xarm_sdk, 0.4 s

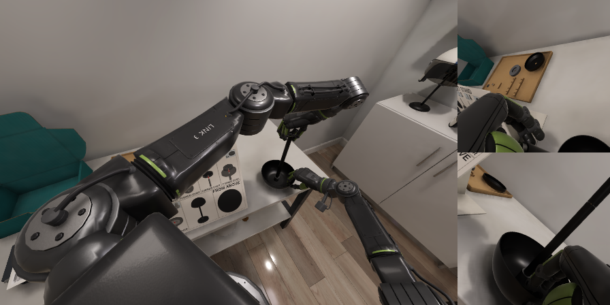R 571 67 49, 9 35 -93, 25 90 37, 0, tips 15 38 124, 24 51 124, 6 52 126, -10 43 56, -22 41 51. L 592 144 271, 1 0 -100, 30 -95 0, 14, tips 15 -31 124, 23 -61 125, 6 -60 125, -10 -40 66, -22 -39 59. Base. Head 37 46. Camera 90 47 673, 55 41 -73, 60 -80 0
right.set_servo_cartesian([571.4, 67.4, 49.4, 158.5, -0.3, 164.4])
right.set_gripper_position(0)
right.move_thumb(14.6, 37.9, 124.3)
right.move_index(23.8, 50.5, 124.4)
right.move_middle(6.5, 52.0, 125.7)
right.move_ring(-10.3, 42.8, 56.2)
right.move_little(-21.9, 41.4, 51.1)
left.set_servo_cartesian([591.7, 144.5, 270.9, -180.0, -0.4, 17.3])
left.set_gripper_position(126)
left.move_thumb(15.3, -31.0, 124.3)
left.move_index(23.2, -60.7, 125.0)
left.move_middle(6.4, -59.9, 124.9)
left.move_ring(-9.8, -40.2, 66.0)
left.move_little(-21.5, -38.8, 59.5)
base.move(0.0, 0.0, 0.0)
head.move(36.9, 46.4)

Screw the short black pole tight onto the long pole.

right.set_servo_cartesian([571.4, 67.6, 49.9, 158.5, -0.3, 164.4])
right.set_gripper_position(4)
right.move_thumb(15.6, 49.1, 120.0)
right.move_index(21.8, 43.6, 121.4)
right.move_middle(5.7, 47.0, 123.3)
right.move_ring(-10.6, 42.3, 55.7)
right.move_little(-21.5, 41.3, 51.0)
left.set_servo_cartesian([591.1, 145.1, 270.7, -180.1, -0.2, 17.4])
left.set_gripper_position(0)
left.move_thumb(15.6, -40.9, 121.6)
left.move_index(22.9, -57.0, 123.5)
left.move_middle(6.4, -55.5, 123.3)
left.move_ring(-9.8, -40.1, 60.7)
left.move_little(-20.4, -39.8, 55.4)
